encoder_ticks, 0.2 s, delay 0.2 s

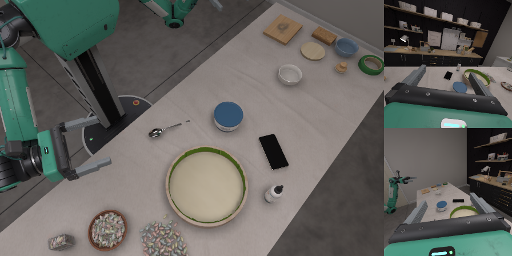R joints 43 29 7 101 -83 83 -34, 629 -268 430, 39 92 -10, 92 -38 4, 110. L joints 4 32 39 136 -113 68 -8, 497 419 367, 95 -30 -9, -30 -95 0, 110. Torso joints 756. Camera 968 -314 976, -32 35 -88, 73 68 0
2542,2375,2126,3195,1105,2993,1663,110,2097,2417,2491,3600,765,2821,1960,110,756

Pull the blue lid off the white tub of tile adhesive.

2515,2361,2113,3225,1080,2962,1717,98,2091,2413,2476,3581,789,2810,1923,110,756
